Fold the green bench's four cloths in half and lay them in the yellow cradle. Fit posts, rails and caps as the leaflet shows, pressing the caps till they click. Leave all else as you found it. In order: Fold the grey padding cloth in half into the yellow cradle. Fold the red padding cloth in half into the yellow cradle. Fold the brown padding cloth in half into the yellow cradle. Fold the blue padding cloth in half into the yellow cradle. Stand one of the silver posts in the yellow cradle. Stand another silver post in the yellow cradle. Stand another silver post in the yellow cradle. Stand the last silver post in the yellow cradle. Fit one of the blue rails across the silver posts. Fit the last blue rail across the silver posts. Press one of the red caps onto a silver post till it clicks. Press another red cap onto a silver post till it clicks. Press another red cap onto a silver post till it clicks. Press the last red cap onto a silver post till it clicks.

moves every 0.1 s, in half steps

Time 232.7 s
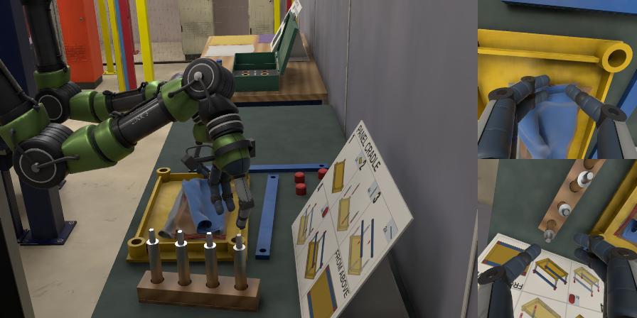C524 R492621462499600500455499589044t500469646i512530646m488530646e405599484 L475653579500600500600500495020t500519645i512482646m488482646e374608597

R511498485499510498500 L500452522
R507498491500508500500 L499444518500498500500
R504500494500506500500 L500440515
R503498497500506500500 L498440512500496500500
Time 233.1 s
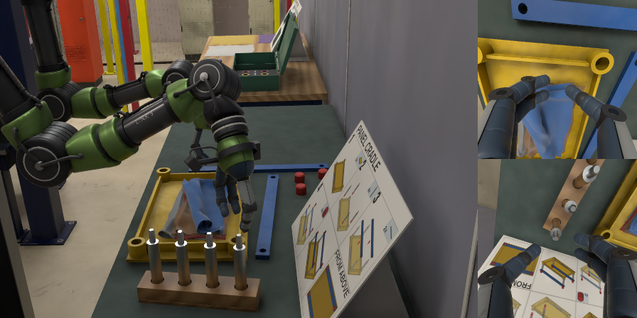C524 R494621460500600500460500592044t500469646i512530646m488530646e407598483 L476644582500600500600500496021t500519645i512482646m488482646e375608597

R503498497 L499442507500496500500
R501498497 L497448503
L499458503500496500500
L498474501
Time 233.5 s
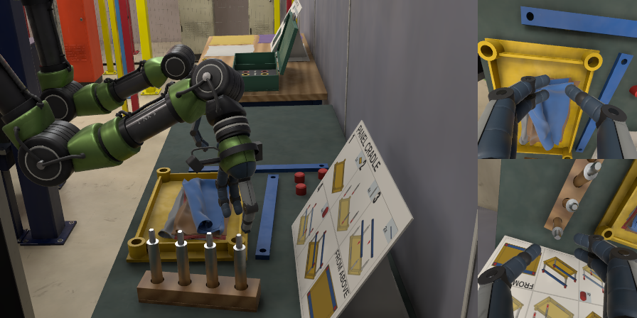C524 R494621459500600500461500592044t500469646i512530646m488530646e408598483 L476636583500600500600500498021t500519645i512482646m488482646e377608597

hold
hold
hold
R496498506500498500500t500504500i500496500m500496500 L497498499501500502500t500497500i500503500m500503500
R497498514500494500500t500512500i500488500m500489500 L499498498501502502500t500494498i500504499m500504499
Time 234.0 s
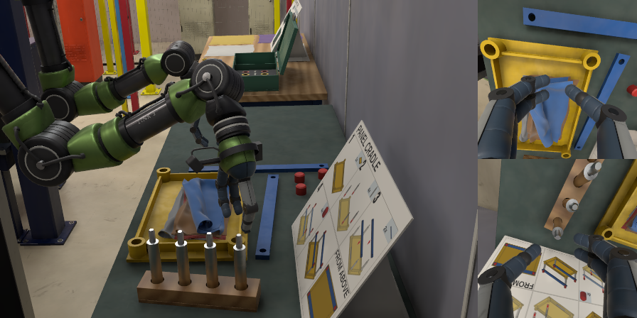C524 R494621459500600500461500592044t500469646i512530646m488530646e407598483 L476634583500600500600500499020t500519645i512482646m488482646e378608597

R497498523500488500500t500512500m500489500 L500498496t500497500i500503500m500503500
R496498532500482500500t500511500i500489500m500489500 L500500494499502503500t500494498i500505499m500505499
R496500541503478501500t500504499i500497500m500497500 L501500491500502504500t500488495i500510497m500510497
R494500548503474501500t500512496i500491498m500492498 L502500490500504504500t500499500i500501500m500501500
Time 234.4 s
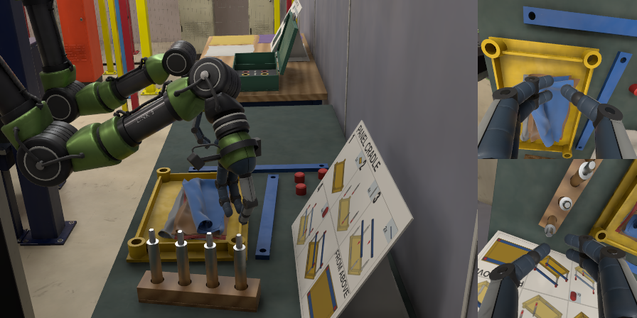C524 R494621464500600500453500588018t500482645i512518647m488518646e406598485 L476634582498600500600502498006t500511643i512488645m488488645e379608596

R494500552503472501500t500502500i500499500m500499500 L503500488500504504500t500505502i500497501m500497501
R493502555503468501500t500508497i500493498m500493498 L503502486500504504500
R491502556503468503500t500496502i500501501m500500501 L505502485500502504500
R491502560503466503500 L504502483500502504500t500502501
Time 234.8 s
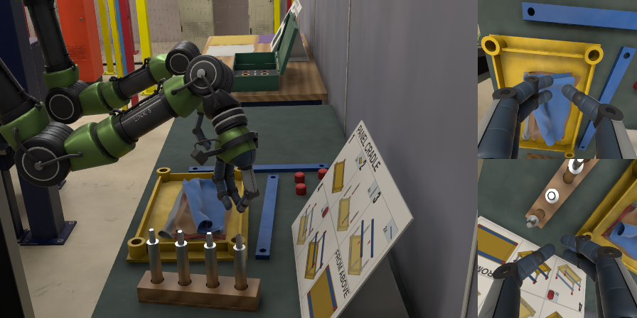C524 R493622473498600502439498579007t500489643i512513645m488513645e404600487 L477635579495600500600505496012t500515645i512486646m488486646e381607596

R490504563503464503500 L506502482500502504500
R489510567504460505500 L507504480500502506500
R488514570506456504500 L509506479500502506500
R488518575507454506500 L508508477500504506500
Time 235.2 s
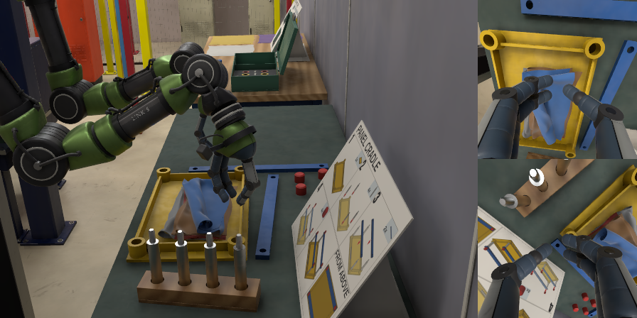C524 R492623484495600503423494563014t500484645i512515647m488515646e401601489 L478636576492600501600508495014t500516646i512486646m488486646e385607595

R487524577505454507500 L510510476500504506500
R487528577505454507500 L509510475500502506500
R486530575505456507500 L508512473500502506500
R486530571505458507500 L508512473500502506500
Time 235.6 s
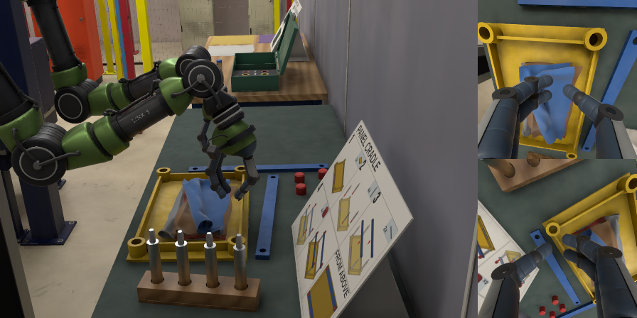C524 R490628497490599504409490540014t500484646i512515647m488515646e399601492 L480637572488599501599512493014t500516646i512486646m488486646e389606593

R486530565503462507500 L509512475500502506500
R486532560503466507500 L507514475500502506500
R487534556503470507500 L506514474500504506500
R486538554503474507500 L504518472499504507500
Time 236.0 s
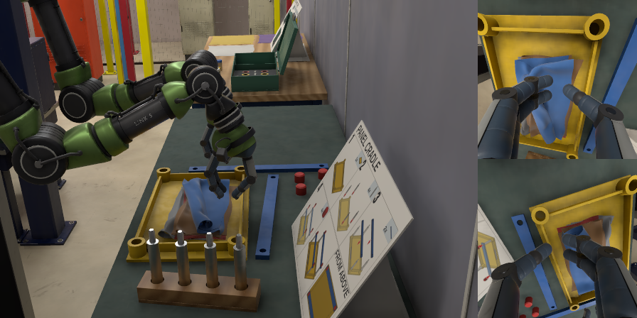C524 R488633507485599503403485520014t500484646i512515647m488515646e398602494 L481640568484599502598516492014t500516646i512486646m488486646e392605592

R486540554501476508500 L504518472499504507500
R487542551501476508500 L504520472501502508500
R487542547501478508500 L504520472501502508500
R488542540502480506500 L503522475500502506500
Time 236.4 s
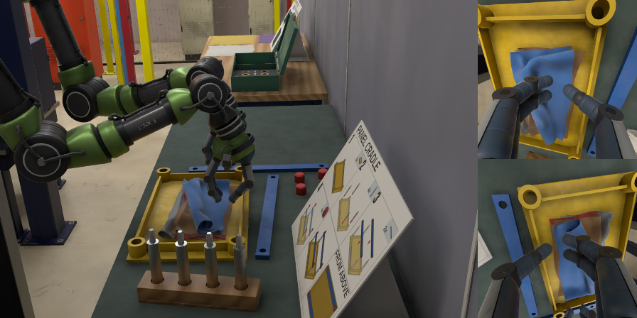C524 R486640516480598501402480506014t500484646i512515647m488515646e398602496 L482643563480598503597521490014t500516646i512486646m488486646e396604590

R490540533502486504500 L502522480500502504500
R490536524501490502500 L500520485
R494534516 L497520488
R493532509501498502500 L497520493
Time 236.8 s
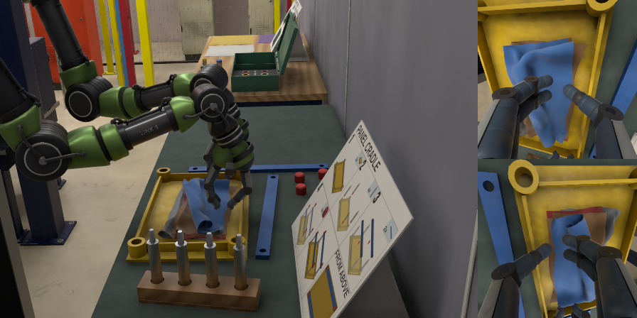C524 R485647521478598500402478499014t500484646i512515647m488515646e397602497 L482647560477597503597523489014t500516646i512485646m488486646e397604589

R496530506 L496522495
R495530504 L495524498
R497526503 L495522498
R496524502 L495520498
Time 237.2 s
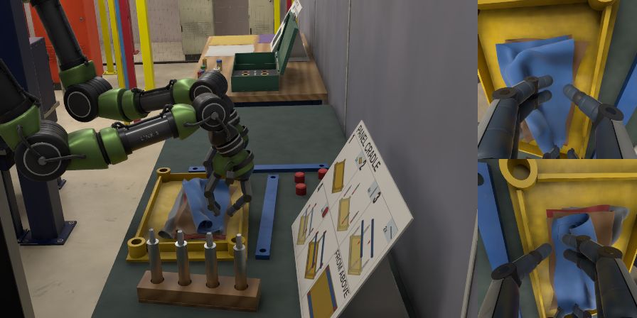C524 R484652522477597500403477499014t500484646i512515647m488515646e397602497 L482651559477597503597523489014t500516646i512485646m488486646e396604589

R496518500 L495516498
R494514500 L496514500
R489512500 L496512500
R487510499 L496510500
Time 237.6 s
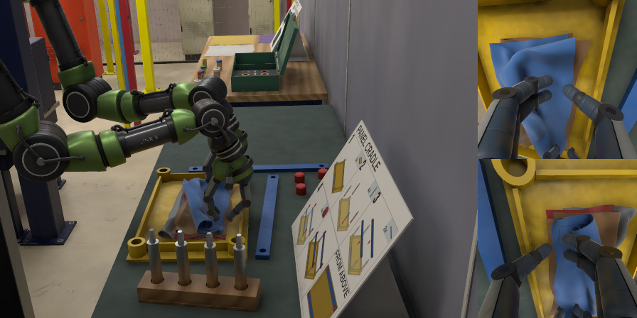C524 R484655522477597500403477499014t500484646i512515647m488515646e396602497 L481654559477597503597523489014t500516646i512485646m488486646e396604589

R482508499 L494510500
R482504499 L494508500
R482502499 L494508500
R482502499 L496506500
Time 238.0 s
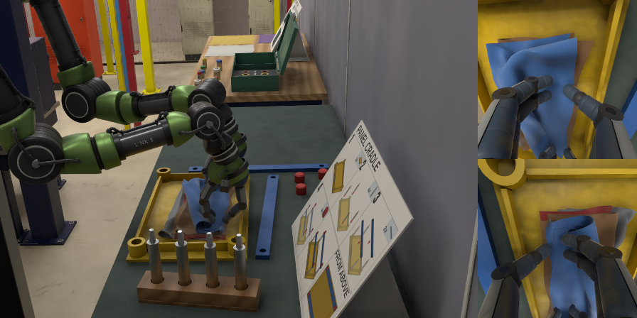C524 R481656522477597500403477499014t500484646i512515647m488515646e394603496 L481656559478597503597523489014t500516646i512485646m488486646e395604589

R484504498 L496506500
R485504500 L496506502
R487502499 L496506502
R487500501
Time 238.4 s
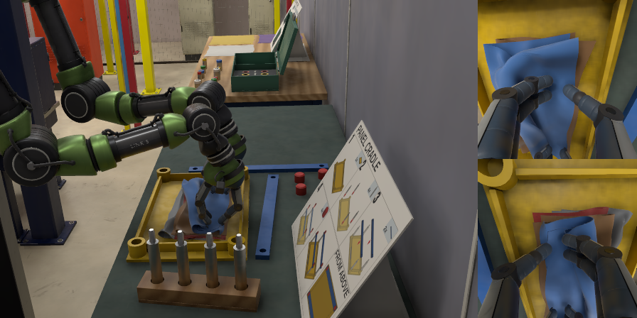C524 R479657521477597500403477499014t500484646i512515647m488515646e392604496 L480657559478597503597523489014t500516646i512485646m488486646e395605589

R489500500 L497502499
R491500499 L497502499
hold
hold
